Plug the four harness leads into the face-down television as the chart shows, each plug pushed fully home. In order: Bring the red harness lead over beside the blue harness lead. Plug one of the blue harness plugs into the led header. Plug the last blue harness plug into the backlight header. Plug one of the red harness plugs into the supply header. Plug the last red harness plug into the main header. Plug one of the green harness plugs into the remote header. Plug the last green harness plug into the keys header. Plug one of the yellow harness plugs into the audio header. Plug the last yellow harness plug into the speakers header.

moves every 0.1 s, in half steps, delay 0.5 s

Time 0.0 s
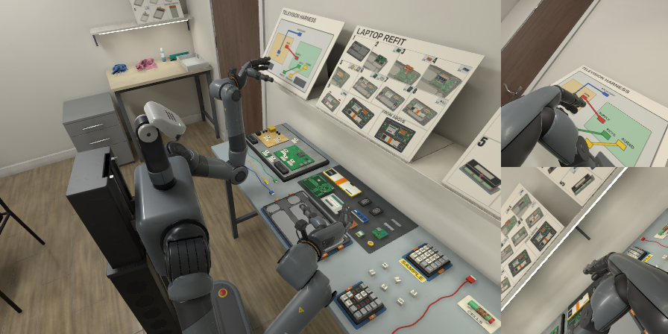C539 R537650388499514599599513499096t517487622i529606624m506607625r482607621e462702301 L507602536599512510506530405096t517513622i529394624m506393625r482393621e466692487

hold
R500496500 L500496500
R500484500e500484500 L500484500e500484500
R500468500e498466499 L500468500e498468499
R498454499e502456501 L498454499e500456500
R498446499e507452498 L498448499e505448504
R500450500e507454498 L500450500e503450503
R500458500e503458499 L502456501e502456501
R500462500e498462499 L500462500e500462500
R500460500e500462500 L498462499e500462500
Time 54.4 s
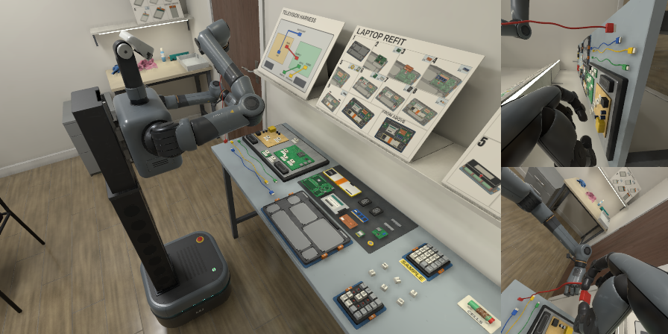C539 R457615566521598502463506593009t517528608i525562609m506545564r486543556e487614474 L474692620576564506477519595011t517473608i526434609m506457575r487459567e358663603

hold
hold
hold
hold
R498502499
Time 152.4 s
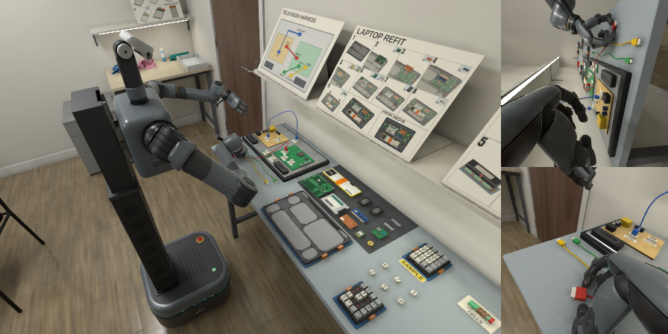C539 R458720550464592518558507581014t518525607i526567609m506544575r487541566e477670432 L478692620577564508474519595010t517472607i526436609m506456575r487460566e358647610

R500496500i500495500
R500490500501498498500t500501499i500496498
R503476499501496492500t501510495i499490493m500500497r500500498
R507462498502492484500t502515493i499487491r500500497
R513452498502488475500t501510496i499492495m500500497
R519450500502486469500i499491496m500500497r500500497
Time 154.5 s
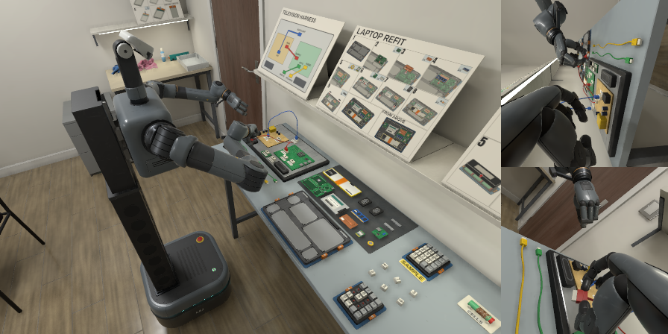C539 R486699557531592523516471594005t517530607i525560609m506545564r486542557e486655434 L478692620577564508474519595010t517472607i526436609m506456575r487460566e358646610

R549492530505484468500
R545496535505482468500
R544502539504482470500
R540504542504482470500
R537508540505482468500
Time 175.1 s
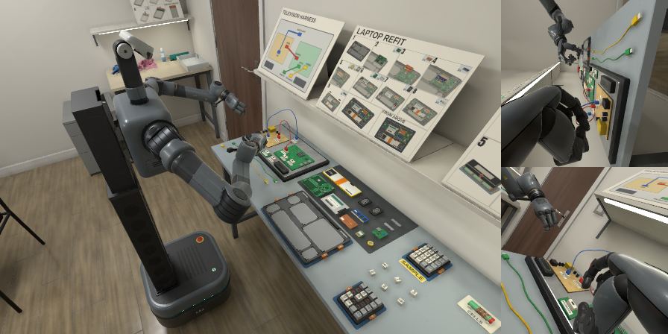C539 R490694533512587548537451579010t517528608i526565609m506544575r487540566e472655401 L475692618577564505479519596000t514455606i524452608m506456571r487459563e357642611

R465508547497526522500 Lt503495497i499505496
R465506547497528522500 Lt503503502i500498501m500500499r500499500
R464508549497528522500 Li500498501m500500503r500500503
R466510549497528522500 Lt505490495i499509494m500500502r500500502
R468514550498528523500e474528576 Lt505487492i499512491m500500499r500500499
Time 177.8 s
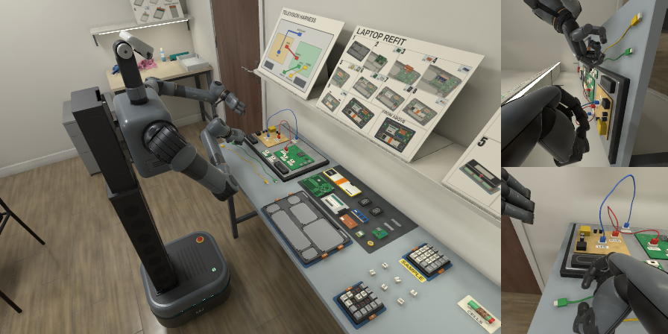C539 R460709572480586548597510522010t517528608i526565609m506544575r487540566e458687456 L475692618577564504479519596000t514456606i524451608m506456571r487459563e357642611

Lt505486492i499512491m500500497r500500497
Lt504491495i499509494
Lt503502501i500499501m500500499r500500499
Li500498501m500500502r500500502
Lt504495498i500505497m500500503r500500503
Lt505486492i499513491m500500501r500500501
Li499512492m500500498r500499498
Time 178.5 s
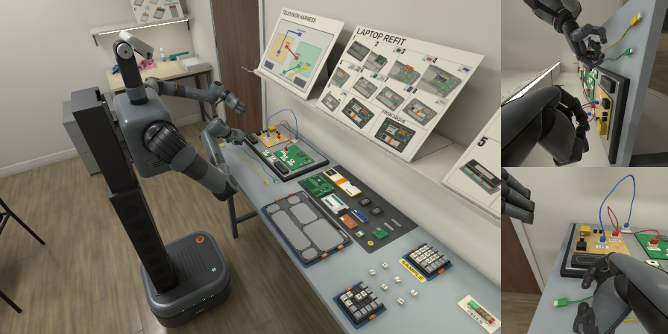C539 R460709572480586548597510522010t517528608i526565609m506544575r487540566e458687456 L475692618577564504479519596000t514455606i524452608m506456570r487459562e357642611

Lt503501500i500499500
Lt503503502i500498501m500500501r500500501
Lt504499500i500501499m500500503r500501503
Lt505485491i499514490m500500501r500501501
Lt505486492i499513491m500500498r500500498
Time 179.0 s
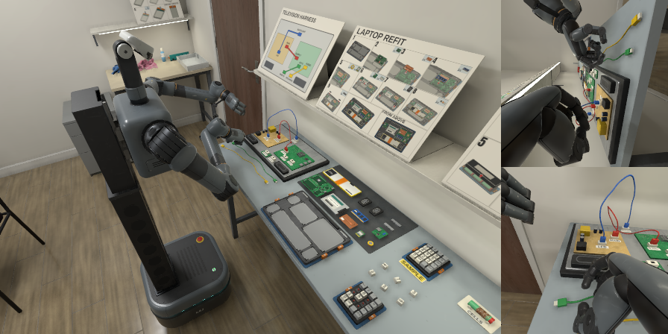C539 R460709572480586548597510522010t517528608i526565609m506544575r487540566e458687456 L475692618577564505479519596000t515456607i524451608m506456571r487459563e357642611

Lt503497499i500503498m500500497
Lt503503502i500498501m500500501r500500501
Li500498501m500500503r500500503
Lt504494497i500506496
Lt505487492i499512491m500500499r500500499
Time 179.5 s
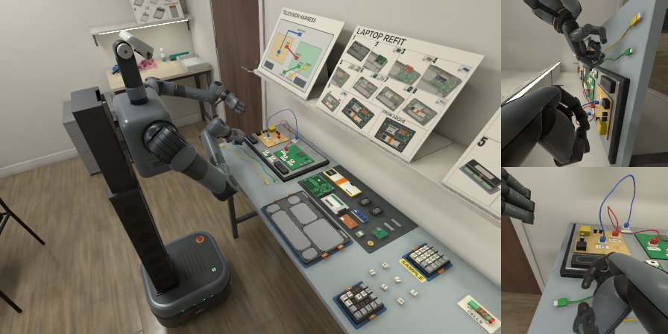C539 R460709572480586548597510522010t517528608i526565609m506544575r487540566e458687456 L475692618577564505479519596000t515456607i524451608m506456572r487459564e357642611

Lt504489494i499510493m500500497r500500497
Lt503497499i500503498
Lt503500501i500501500m500500501r500500501
Lt504499500i500502499
Lt504496498i500504497
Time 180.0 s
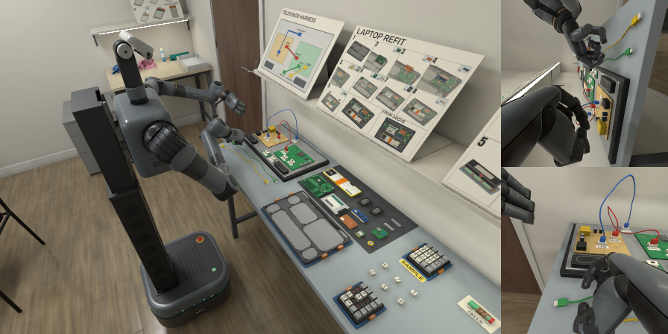C539 R460709572480586548597510522010t517528608i526565609m506544575r487540566e458687456 L475692618577564505479519596000t515457607i524450609m506456572r487459564e357642611

Lt503496498i500504498
Lt503495497i500505497
R499502504500498500500 Lm500500499r500500499
R496506511500492500500 Lt503497499i500503498
R495510520500482500500 Lt503497499
R493516527500472500500 Lt503496498
R492522529500470500500 Lt503496498
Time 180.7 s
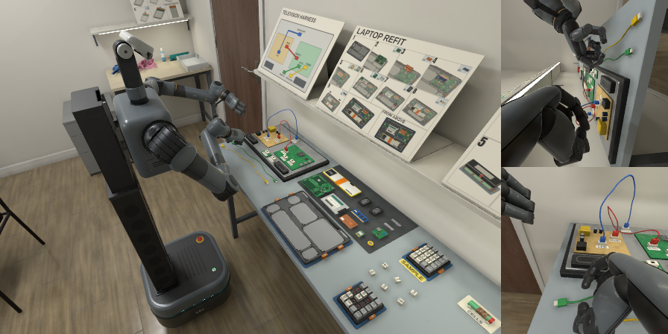C539 R460709572480586548597510522010t517528608i526565609m506544575r487540566e458687456 L475692618577564505479519596000t515457607i524450609m506456571r487459564e357642611

R493526527500474500500 Li500504497
R493528519500482500500
R497524508502490501500
R500520500e503498497 Lt504495497i500505497
R501516498 Lt504494497
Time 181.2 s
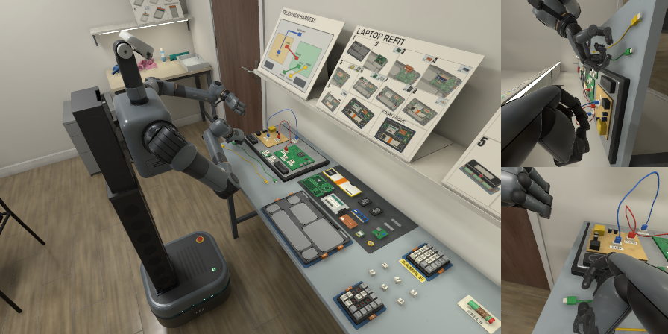C539 R458712578472586543591510540010t517528608i526565609m506544575r487540566e460685458 L475692618577564505479519596000t515457607i524450609m506456570r487459563e357642611

R500512500 Li500506496
R498510499 Lt504492496i500507495m500500499r500500499
Lt504495497i500505496
R500504500 Li500505497
Lt504495498
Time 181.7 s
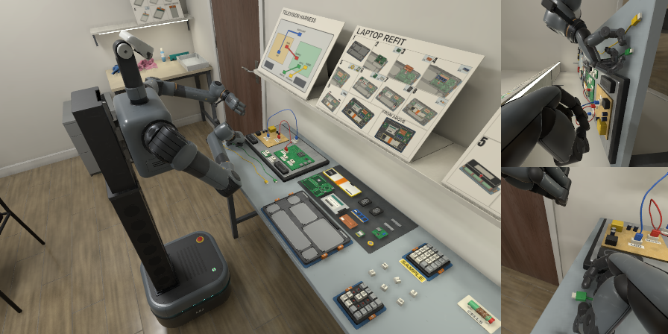C539 R457718581468586540587510548010t517528608i526565609m506544575r487540566e461684459 L475692618577564505479519596000t515456607i524450609m506456570r487459563e357642611

Lt504490495i499509494
Rr500500501 Lt504491496i499508495m500500499
Lt503498499i500503498
Lt503502501i500499501m500500502r500500502
Lm500500504r500500503
Lt504490495i499509494m500500502r500500502
Lt504488493i499511492m500500499r500500499
Rr500501501 Lt503496498i500504497m500500497r500500498
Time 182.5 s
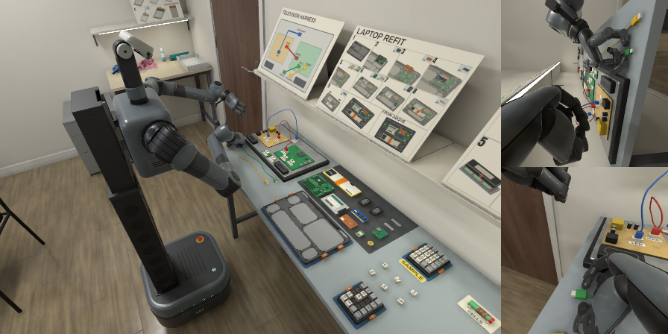C539 R457720581468586541587509548010t517528608i526565609m506544575r487540566e461684459 L475692618577564505479519596000t514455606i524451608m506456569r487459562e357642611

Lt503502501i500498501m500500501r500500499
Lt503501501i500499500r500500502
Lt504489494i499510493m500500502r500500501
Lt505486491i499514490m500500498r500500499
Lt504492496i500508495m500500497r500500497
Lt503503501i500498501m500500499r500500499
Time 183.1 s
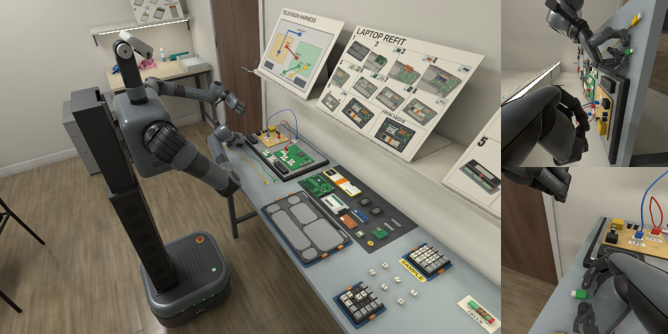C539 R457720581469586541587509548010t517528608i526565609m506544575r487540567e461684459 L475692618577564505479519596000t514456607i524451608m506456570r487459563e357642611

Lt503503502m500500502r500500502
Lt504493497i499507496m500500503
Lt506483489i499516488m500500499r500500499
Lt504489494i499510493m500500497r500500497
Lt503502501i500498501m500500498r500500499
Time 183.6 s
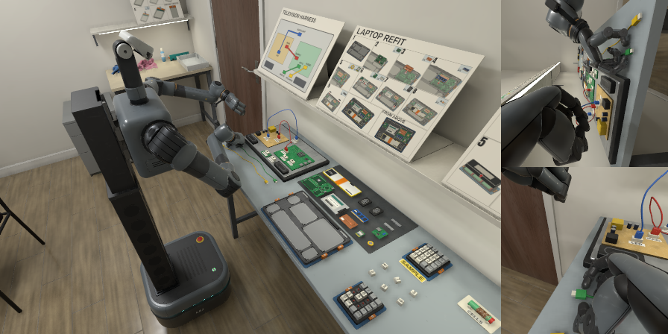C539 R457720581469586541587509548010t517528608i526565609m506544575r487540567e460684459 L475692618577564505479519596000t514455606i524452608m506456570r487459562e357642611

Lm500500502r500500502
Lt504497499i500503498m500500504r500500503
Lt505486492i499513491m500500501r500500501
Lt504487493i499512492m500500497r500499498
Lt503500500i500500499m500500497
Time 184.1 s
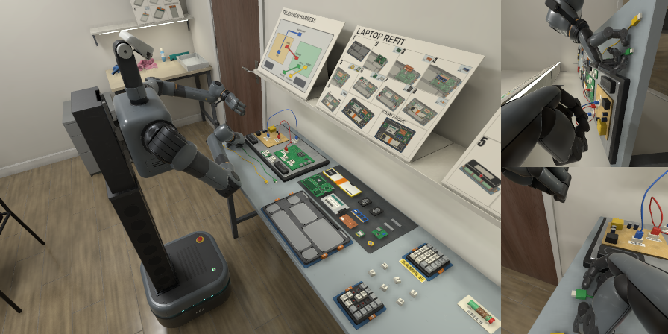C539 R457720581469586541587509548010t517528608i526565609m506544575r487540567e460684459 L475692618577564505479519596000t514455606i524452607m506456570r487459562e357642611

Lt503503502i500498501m500500501r500500501
Rr500500501 Lm500500503r500501503
Lt505487492i499513491m500500501r500501501
Lt504489494i499510493m500500498r500500498
Lt503498499i500502499
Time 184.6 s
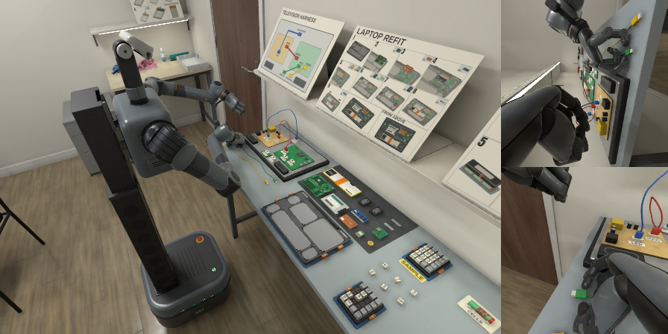C539 R457720581469586541587509548010t517528608i526565609m506544575r487540567e460684459 L475692618577564505479519596000t514455606i524452608m506456571r487459563e357642611

Lt503502501i500498501m500500501r500500501
Lt503501501i500499500m500500503
R500502500t500502500i500498500 Lt504490494i499509493m500500502r500500501
Rt500505500i499495500r500501500 Lt505486492i499513491m500500498r500500498
R500500500r500500499 Lm500500497r500500497
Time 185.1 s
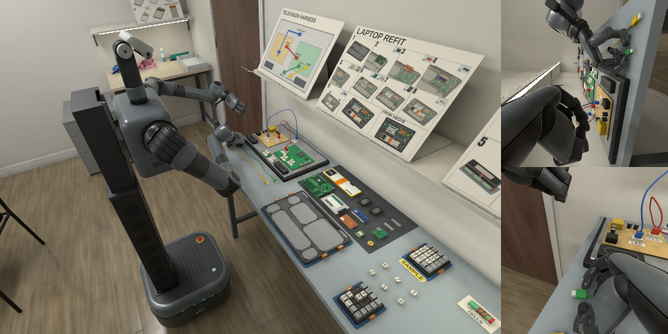C539 R457720581469586541587509548010t517528608i526565609m506544575r487540567e460684459 L475692618577564505479519596000t514455606i524452608m506456570r487459563e357642611

R500498500i499495500 Lt504498500i500502499r500499498
Ri499495500 Lt503503502i500498502m500500501r500500501
R500496500t500501500i500495500 Li500498501m500500503r500500503
R500492500500500500500t501501499i500497498 Lt504496498i500504497
R500480500498496493500t502511494i499489493m500500498r500500498 Lt504491495i500508494m500499500r500500501
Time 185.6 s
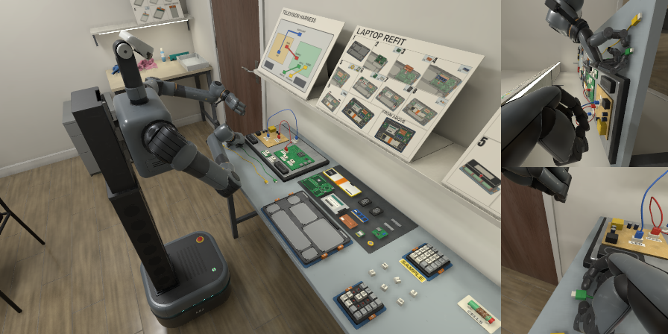C539 R457720580468586541587510548006t517531608i525562609m506544575r487540567e460684459 L475692618577564505479519596000t514455606i524452608m506456571r487459563e357642611

R500466500498492487500t503519490i499483488m500500497r500500497 Lt504489494i499510493m500500498r500500498
R500458500497486480500t503522488i498480486m500500497r500500497 Lt503492496i499508495m500500497
R499454502497482473500m500500497r500500497 Lt504496498i500504497
R499456502495480471500m500500497r500500497 Lt503499500i500501500m500500501r500500501
R499462502493478472500t503517491i499484489m500500497r500500497e531468513 Lt504497499i500503499
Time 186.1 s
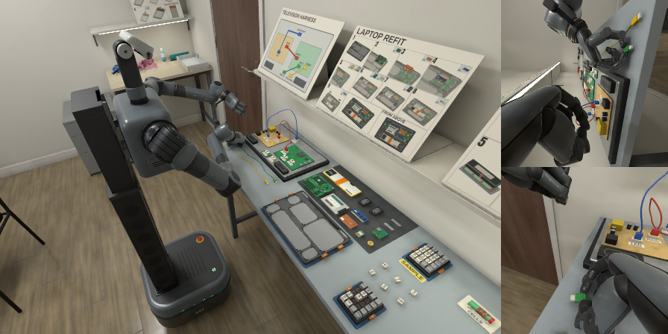C539 R457718580469586540587509548002t517532608i525557609m506544575r487540566e461684459 L475692618577564505479519596000t515457607i524450609m506457572r487459564e357642611

R497468503492478474500t502512494i499488492m500500497r500500497e531468513 Lt504492496i499508495m500500501r500500501
R497472503494478475500t502510495i499489494m500500497e525470513 Lt503495497i499505496r500500499
R497472503494476475500m500500497r500501497 Lt503499499i500501499r500500499
R495472502492474476500m500500497 Li500501499m500500501r500500501
R496472501492474476500 Lt504490495i499509494r500500501
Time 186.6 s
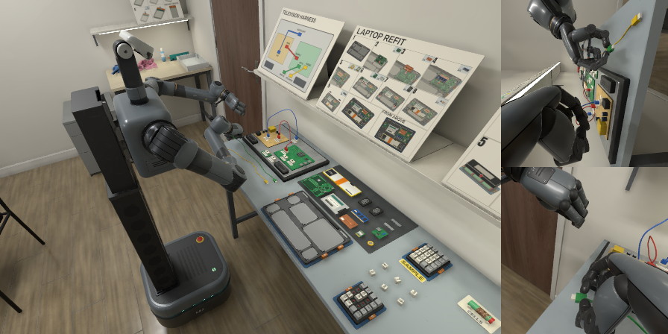C539 R457707581484593533579492561001t517533608i525556609m506544570r487540561e466679461 L475692618577564505479519596000t515457607i524450609m506456570r487459563e357642611

R497472501493476476500m500501498r500502499 Lt505485491i499514490m500500499r500500499
R497474501496476475500 Lt504490494i499510493m500500497r500500497
R495474502496476475500 Lt503502501i500498501m500500499r500500499
R495474502496476475500 Li500498501m500500502r500500502
R497476501497476473500 Lt504494497i499505496m500500503r500500503
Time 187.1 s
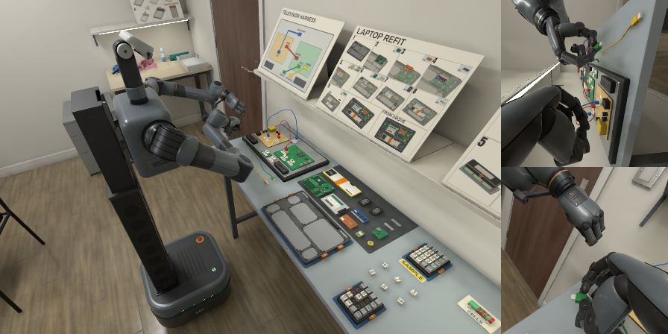C539 R457699581500597525559480578001t517533608i525556610m506544565r487541557e473670465 L475692618577564505479519596000t515457607i524450609m506456571r487459563e357642611

R506480496499478472500 Lt505485491i499514490m500499500r500500501
R515484488499480472500e522470485 Lt505486492i499513491m500500497r500499498
R533492473500480470500e528470463 Lt504497499i500503498r500500497
R549498458502480471500e529474440 Lt503503502i500498501m500500501r500501500
R563504446502482471500t502512494i499488492e526478424 Lm500500503r500501503
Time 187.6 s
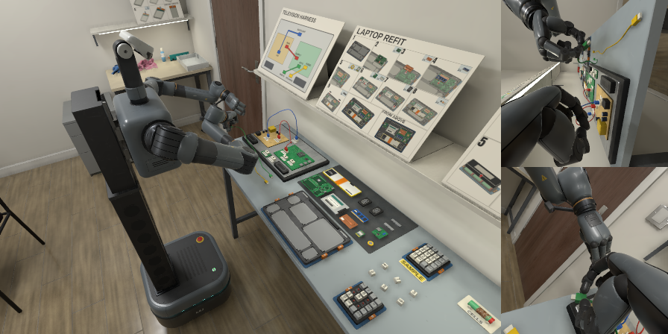C539 R456692581519595523533472590001t517533608i525556610m506545563r486543556e479663466 L475692618577564504479519596000t515457607i524449609m506456571r487459563e357642611

R572508440502482469500e523476417 Lt504490495i499509494m500500502r500500502
R572510438502484469500t502513494i499487491 Lt505485491i499514490m500500499r500499499
R573510437500484468500t503515493i499485490 Lt504493496i500507495m500500497
R575510437500484468500t504517491i499484488 Lt503503501i500498501m500500499r500500499
R574510439500484468500t504519489i499482486 Li500498501m500500502r500501502
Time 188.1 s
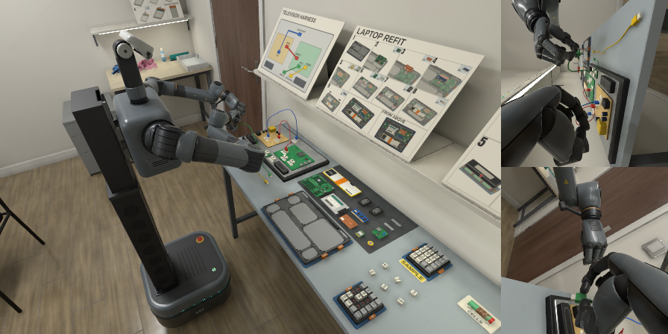C539 R466689575540587529506466594001t517533608i525556610m506545563r486543556e485655459 L475692618577564504479519596000t515457607i524450609m506456570r487460562e357642611

R574512439500484468500t504521488i498480484e489484422 Lt505491495i500509494
R570514444498484470500t504522487 Lt506482489i499516488m500500499r500500499
R555522464497484471500 Lt504487493i499512492m500500497r500500497
R535530485497484473500t504520489i498481485 Lt503502501i500498501m500500498r500499498
R518528496497486480500t505522487i499479483 Lm500500502r500500501
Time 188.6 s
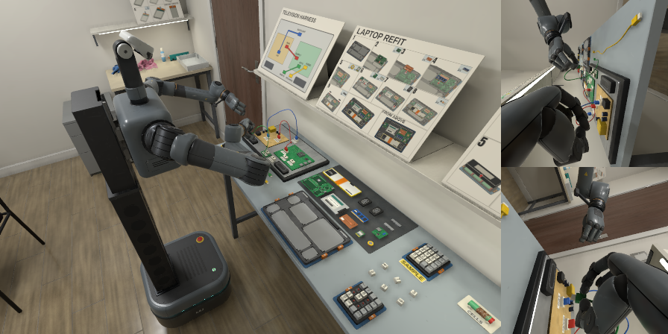C539 R487691558559571539480466592001t517533608i525556610m506545563r486543556e489650435 L475692618577564504479519596000t515457607i524450609m506456570r487459562e357642611

R508520501498490487500t504519490i499482487 Lm500500504r500500503
R504510501t503515493i499486490m500500498r500501499 Lt506484491i499515489m500500501r500500501
Rt503510495i499489493 Lt506483489i499516488m500500497r500499498
R500500500500500500500m500500499 Lt504492496i500507495m500500497r500500497
Rm500500501r500499500 Lt503503502i500498501m500500499r500500499
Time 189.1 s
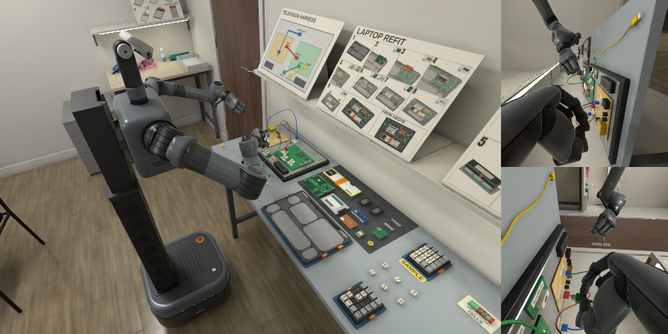C539 R502697548570554548458477588001t517533608i525556610m506545563r486543556e485650420 L475692618577564504479519596000t514456607i524450609m506456569r487459561e357642611

Lm500500503r500501503
Lt504495498i500505497
Lt505487493i499512492m500500501r500500501
Lt504491495i500508494m500500498r500499498
Lt503502501i500499501m500500499r500499499
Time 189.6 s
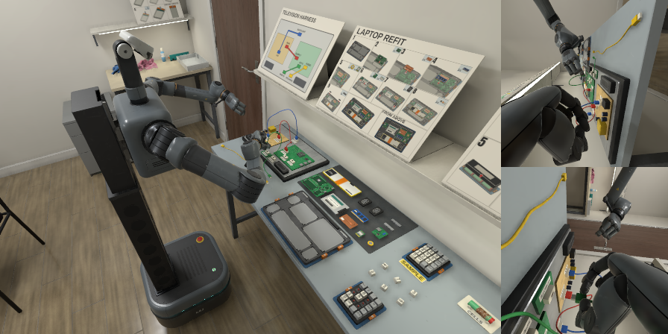C539 R503698549570551550454479586001t517533608i525556610m506545562r486544555e483653419 L475692618577564505479519596000t514455606i524451608m506456569r487459561e357642611

Lm500500501r500500501
Lt504497498i500504497m500500502r500501502
Lt504489494i499510493m500500501r500500501
Li499510493m500500498r500500498
Lt504491495i500508494m500500497
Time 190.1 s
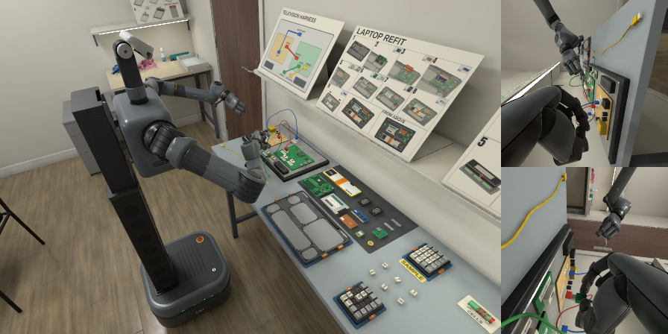C539 R502698549570551550454479586001t517533608i525556610m506545563r486543555e483653419 L475692618577564505479519596000t514455607i524451608m506456570r487459562e357642611

Lt503500500i500499500m500500499r500500499
Li500501500m500500502r500500502
Lt504491495i499509494m500500502r500500501
Lt505485491i499514490m500500499r500500499
Lt504492496i500507495m500500497r500500498
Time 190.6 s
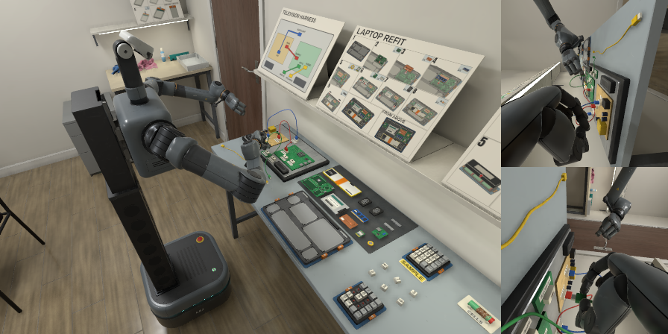C539 R502698549570551550454479586001t517533608i525556610m506545563r486543555e483653419 L475692618577564505479519596000t514456607i524451608m506456571r487459563e357642611

Lt503502501i500498501m500500499r500500499
Lm500500502r500500502
Lt504492496i499508495m500500503
Lt505484491i499515489m500500499r500499500
Lt504489494i499510493m500500497r500500497
Lt503502501i500498501m500500499r500500499
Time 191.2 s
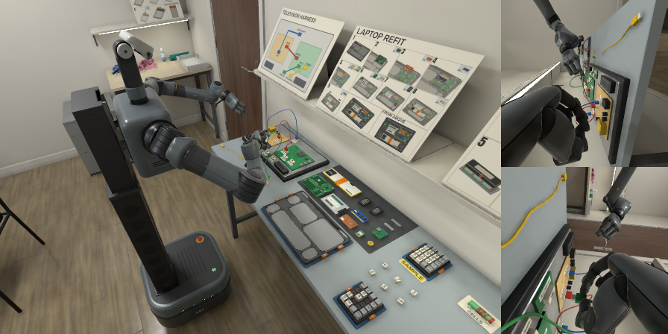C539 R502698549570551550454479586001t517533608i525556610m506545563r486543555e483653419 L475692618577564505479519596000t514455606i524451608m506456569r487459562e357642611

Lm500500502r500501502
Lt504500500i500501499m500500504r500500503
Lt505486492i499513491m500500501r500500501
Li499514490m500500498r500499498
Lt504493497i500507496m500500497r500500497
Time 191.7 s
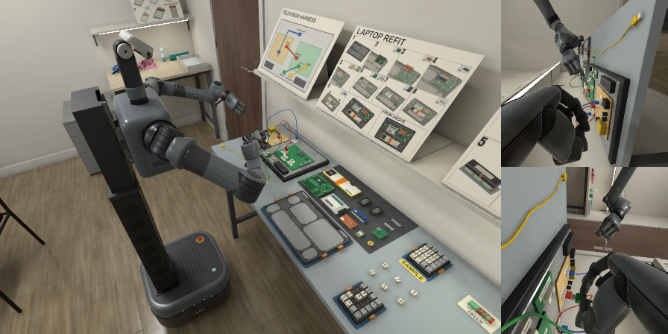C539 R502698549570551550454479586001t517533608i525556610m506545563r486543555e483653419 L475692618577564505479519596000t514455606i524452608m506456569r487459562e357642611

Lt503503502i500498501m500500499r500500499
Lm500500503r500501502
Lt503501500m500500504r500500504
Lt504490494i499509493m500500501r500500501
Lt504486492i499513491m500500498r500499498
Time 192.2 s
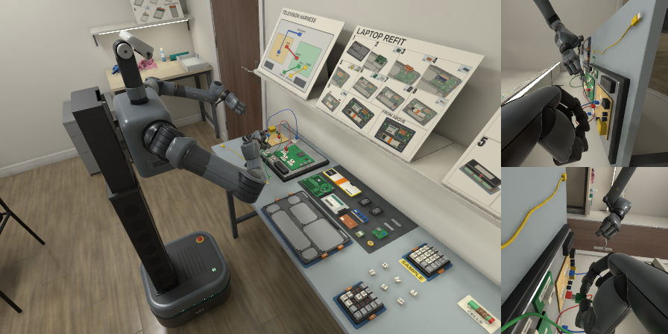C539 R502698549570551550454479586001t517533608i525556610m506545563r486543555e483653419 L475692618577564505479519596000t514455606i524452608m506456570r487459563e357642611

Lm500500497r500500497
Lt504495498i500505497m500500497r500500497
Lt503503502i500498501m500500501r500500501
Lm500500503r500500503
Lt504495497i500505496
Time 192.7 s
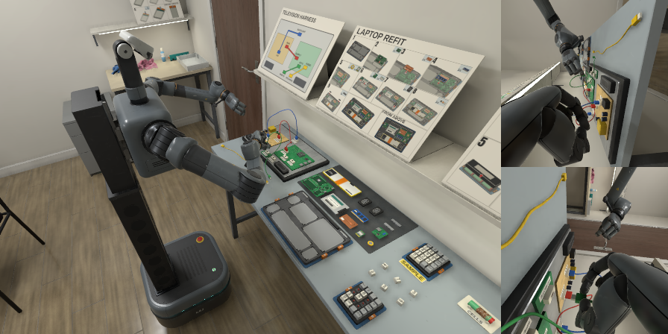C539 R502698549570551550454479586001t517533608i525556610m506545563r486543555e483653419 L475692618577564505479519596000t515456607i524451608m506456572r487459564e357642611

Lt505486492i499513491m500500499r500500499
Lt505485491i499514490m500500497r500500497
Lt504491496i499508495m500500497
Lt503503501i500498501m500500499r500500499
Lm500500502r500500502
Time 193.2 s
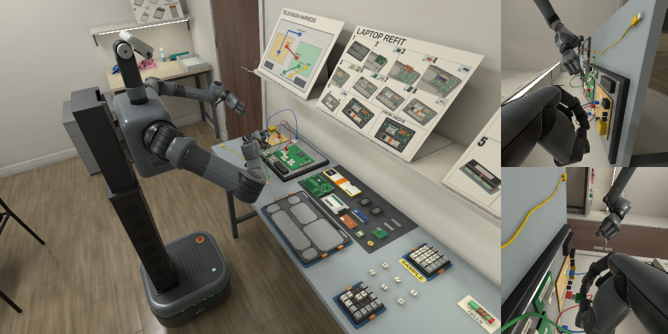C539 R502698549570551550454479586001t517533608i525556610m506545563r486543555e483653419 L475692618577564505479519596000t515458608i524449609m506457572r487459564e357642611

Lt504497499i500504498m500500503r500500503
Rt503510496i499489492r500500501 Lt506481488i499517487m500499500r500500501
Lt505482489i499515488m500500497r500500497
Lt503500500i500500499r500500497
Lt503504503i500497502m500500501r500500501
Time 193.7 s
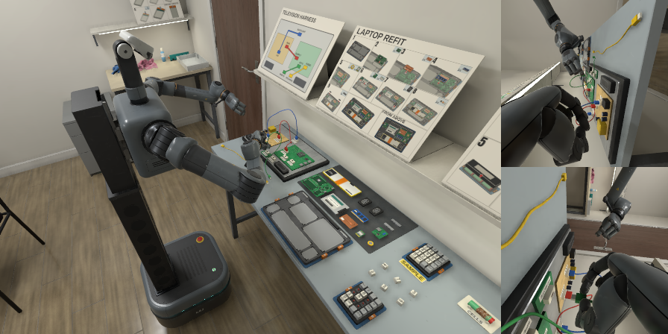C539 R502698549570551550454479586001t517533608i525556610m506545563r486543555e483653419 L475692618577564505479519596000t515457607i524450609m506456569r487459561e357642611

Lt504504503m500500504r500500503
Lt506488493i499512492m500500502r500500502
Lt504493496i499507495m500500499r500500499
Lt503502501i500499501m500500499r500500499
Li500498501m500500501r500500501
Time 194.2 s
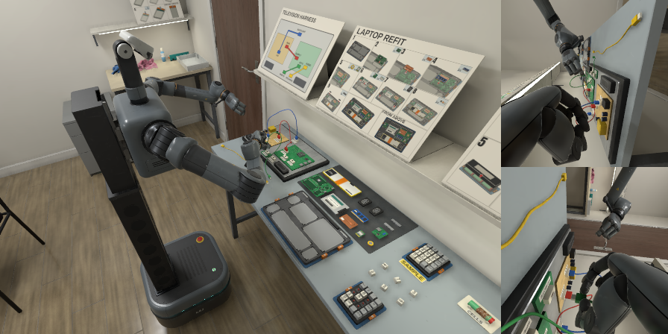C539 R502698549570551550454479586001t517533608i525556610m506545563r486543556e483653419 L475692618577564505479519596000t514455606i524451608m506456569r487459561e357642611

Lt503501501i500499500m500500503r500500503
Lt504494497i500506496m500500502r500500502
Lt504491495i499509494m500500499r500500499
Lt504494497i500506496m500500497r500500497
Lt503500500i500500499m500500498r500500499
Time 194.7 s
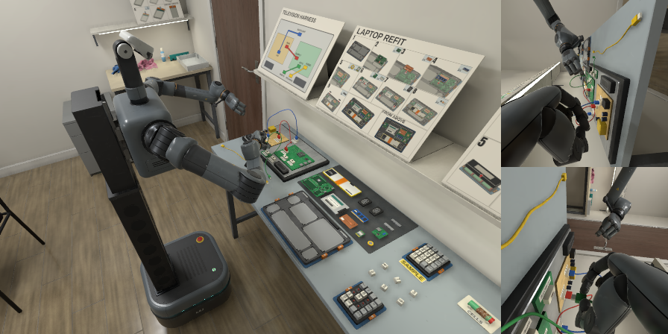C539 R502698549570551550454479586001t517533608i525556610m506545563r486543556e483653419 L475692618577564505479519596000t515457607i524450609m506456571r487459563e357642611

Lt503502501i500498501m500500501r500500501
Lt504495498i500505497m500500502r500500502
Lt505485491i499514490m500500499r500500499
Lt504488493i499511492m500500497r500500497
Lt503502501i500499501m500500498r500500498
Lm500500502r500500501
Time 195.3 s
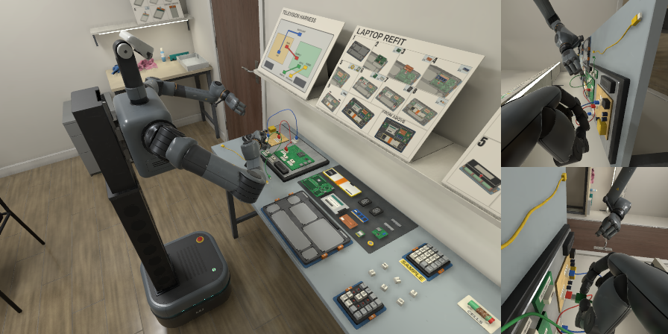C539 R502698549570551550454479586001t517533608i525556610m506545563r486543556e483653419 L475692618577564505479519596000t515457607i524450609m506456571r487459563e357642611

Lt504498499i500502498m500500503r500500503
Lt504490494i499509493m500500501r500500501
Lt504488494i499510493m500500498r500500499
Lt504489494i499510493m500500497r500500497
Lt504495498i500505497
Lt503501501i500500501m500500501r500500501
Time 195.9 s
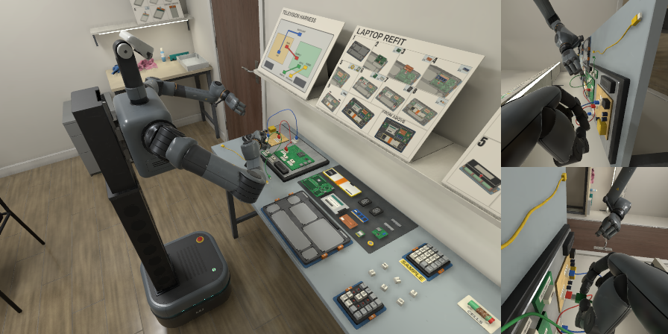C539 R502698549570551550454479586001t517533608i525556610m506545563r486543556e483653419 L475692618577564505479519596000t515458608i524450609m506456571r487459563e357642611

Li500501500m500500503
Lt504498499i500502498r500500503
Li500503497r500500501
Lt504492496i500507495m500500499
Lt504488493i499511492m500500498r500500498
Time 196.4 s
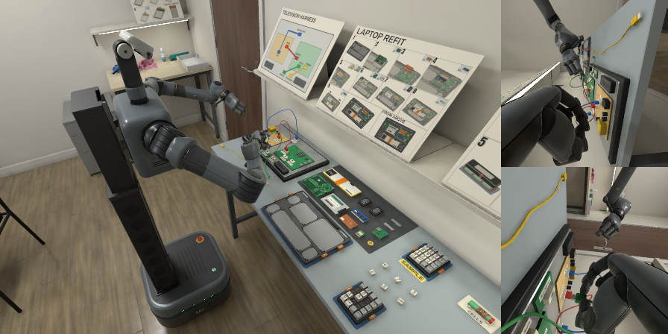C539 R502698549570551550454479586001t517533608i525556610m506545563r486543556e483653419 L475692618577564505479519596000t514455606i524451608m506456569r487459561e357642611

Lt504489494i499510493m500500497r500500497
Lt503498499i500502499
Lt503502501i500499501m500500501r500500501
Lt504500500i500501499m500500503r500500503
Lt505490494i499510493m500500501r500500502
Lt505486492i499513491m500500499r500499499
Lt504489494i499510493m500500497r500500497
